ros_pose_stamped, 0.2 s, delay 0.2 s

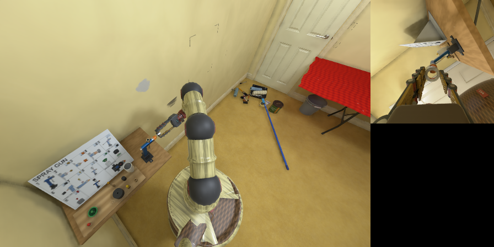R 481 -163 154, 8 100 -2, -55 3 -83, 40. Base. Camera 23 128 957, 37 -47 -80, -78 -62 0
pose: {position: {x: 0.4809, y: -0.1634, z: 0.1539}, orientation: {x: -0.674, y: 0.233, z: 0.174, w: 0.679}}
gripper: {position: 0.0399}
base: {forward: 0.0000, left: 0.0000, turn_left: 0.000}

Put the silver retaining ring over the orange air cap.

pose: {position: {x: 0.4816, y: -0.1608, z: 0.1530}, orientation: {x: -0.674, y: 0.233, z: 0.176, w: 0.678}}
gripper: {position: 0.0304}
